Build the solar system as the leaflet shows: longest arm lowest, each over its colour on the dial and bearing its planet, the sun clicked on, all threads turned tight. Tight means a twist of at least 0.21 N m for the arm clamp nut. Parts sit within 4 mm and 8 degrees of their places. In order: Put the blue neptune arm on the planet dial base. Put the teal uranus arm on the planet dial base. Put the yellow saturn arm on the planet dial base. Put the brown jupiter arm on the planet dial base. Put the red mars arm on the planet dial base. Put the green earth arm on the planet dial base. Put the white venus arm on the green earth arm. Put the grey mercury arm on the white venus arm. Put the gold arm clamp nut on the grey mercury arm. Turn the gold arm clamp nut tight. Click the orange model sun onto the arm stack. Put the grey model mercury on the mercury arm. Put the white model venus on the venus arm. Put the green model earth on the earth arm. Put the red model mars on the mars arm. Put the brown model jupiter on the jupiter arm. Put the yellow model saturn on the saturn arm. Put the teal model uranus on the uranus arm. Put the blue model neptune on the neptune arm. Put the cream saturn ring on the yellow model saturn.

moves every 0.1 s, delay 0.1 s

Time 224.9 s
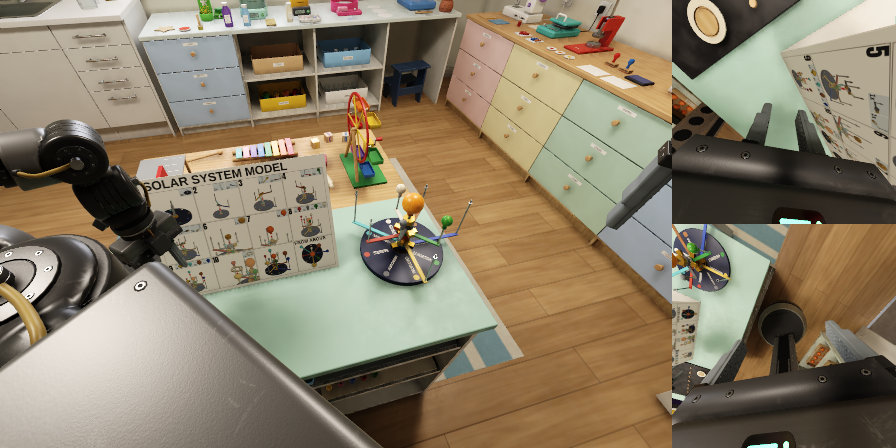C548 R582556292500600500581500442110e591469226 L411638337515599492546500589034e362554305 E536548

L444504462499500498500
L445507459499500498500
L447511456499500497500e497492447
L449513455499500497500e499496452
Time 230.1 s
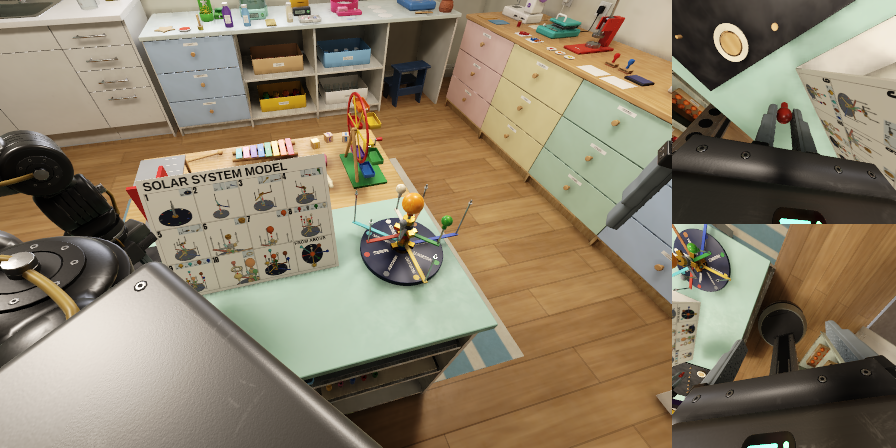C548 R582556292500600500581500442110e591469226 L407638335518598492546499589020e360546297 E536548

L563500530501500501500
L564500526
L565497523
L565493520
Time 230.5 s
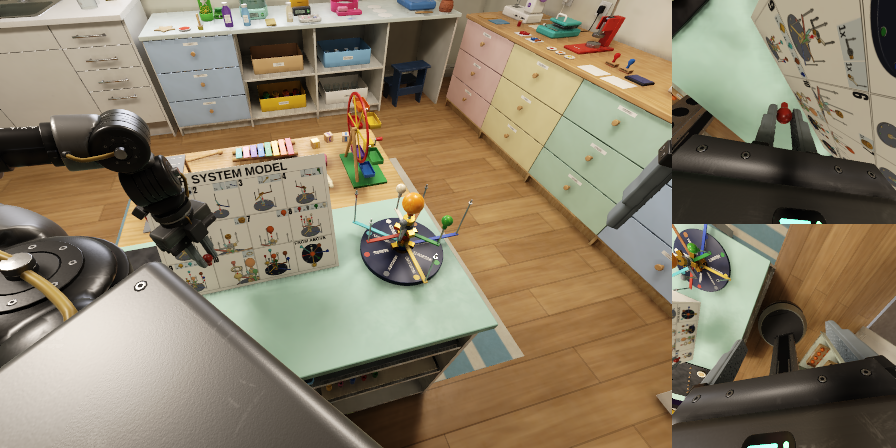C548 R582556292500600500581500442110e591469225 L433638348516598493546499589020e372552324 E536548

L564487518
L564480516500501499500e549502546
L563474515500501498500e549494540
L563471515500500497500e549483534
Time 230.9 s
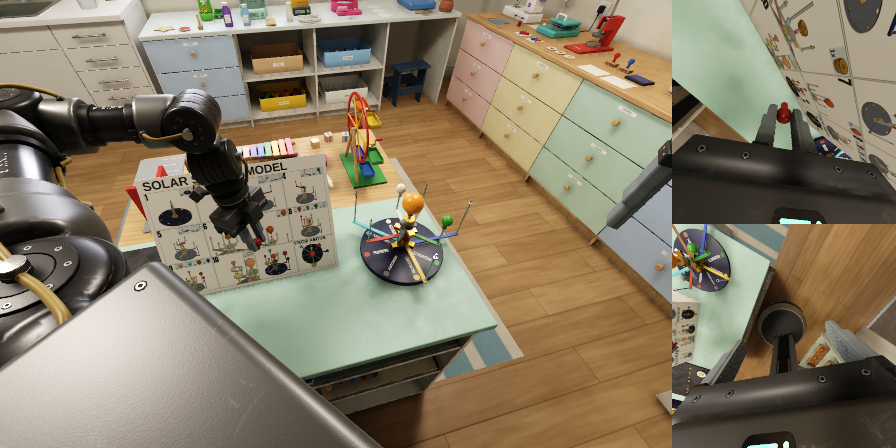C548 R582556292500600500581500442110e591469225 L459633355517598492546499589020e391556346 E536548

L562474514500500497500e550474530
L563477515500500497500e554468526
L564484516499500497500e558476522
L565491517499500497500e557488519
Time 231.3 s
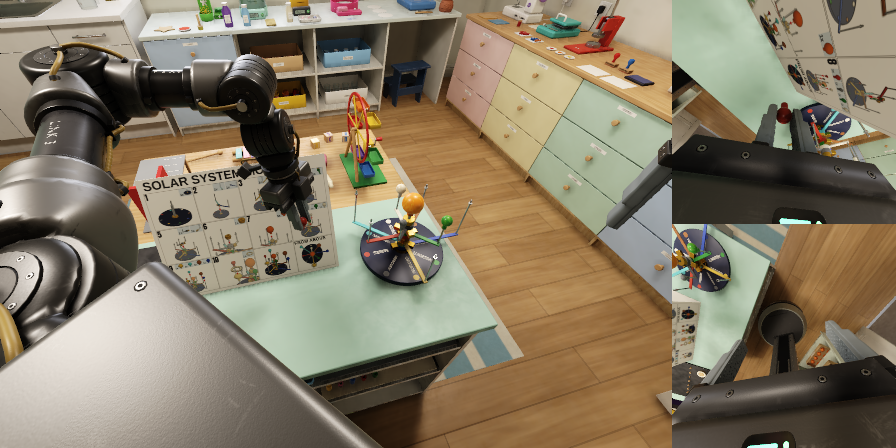C548 R582556292500600500581500442110e591469226 L486622362520598492547497588020e413546359 E536548

L564498517500500497500e556497516
L560501515500500497500e556499511
L549505512
L537506509
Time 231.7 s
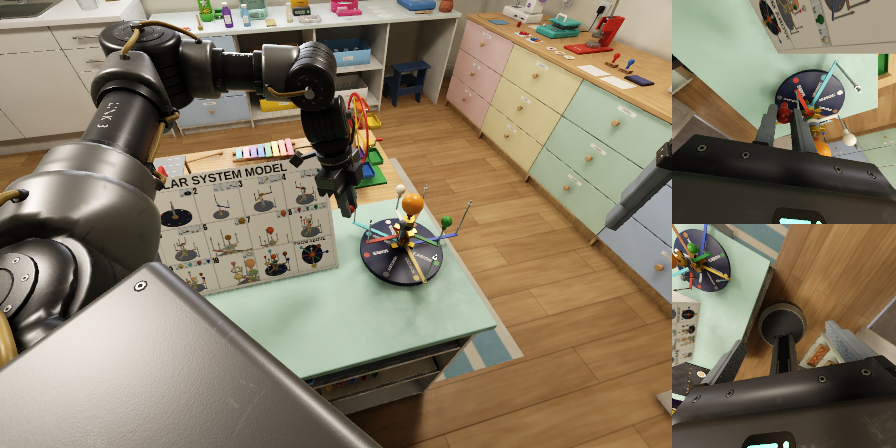C548 R582556292500600500581500442110e591469226 L512621369524597491547497588020e436543366 E536548

L521506506
L509505503
L502503501
hold
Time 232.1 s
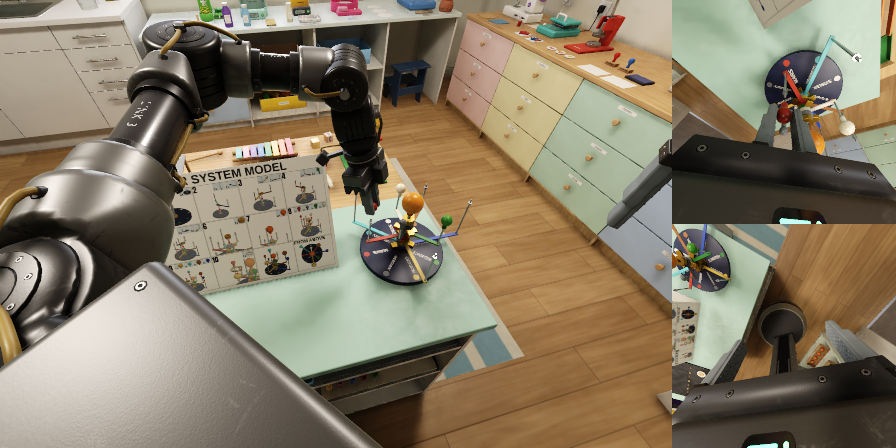C548 R582556292500600500581500442110e590469226 L522622371524597491547497588020e446544367 E536548

hold
hold
L500501500
L499502500
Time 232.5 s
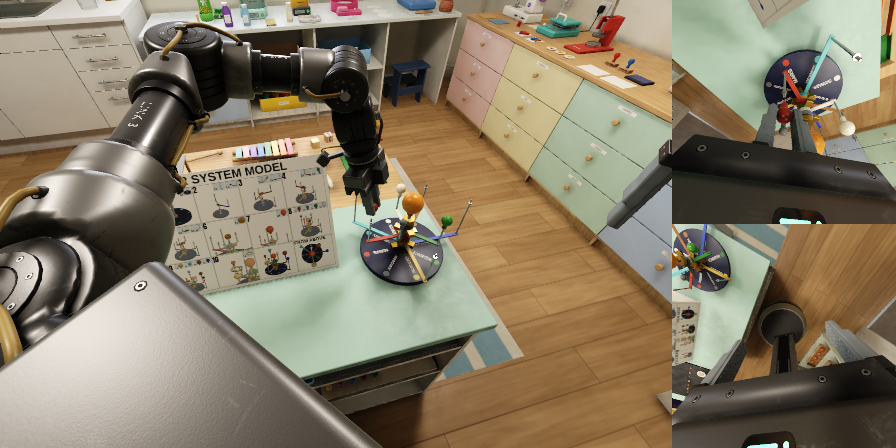C548 R582556292500600500581500442110e590469226 L522623371525597491547496588020e447544367 E536548

L499503500
L499504499
L499505499
L499505499
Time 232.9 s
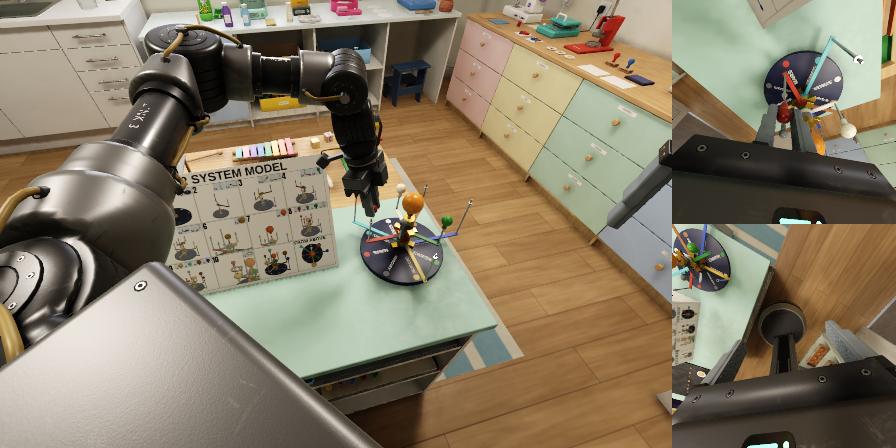C548 R582556292500600500581500442110e591469225 L522624371525597491547496588020e447545367 E536548

L500505500
L500505500
L500505500
L500505500
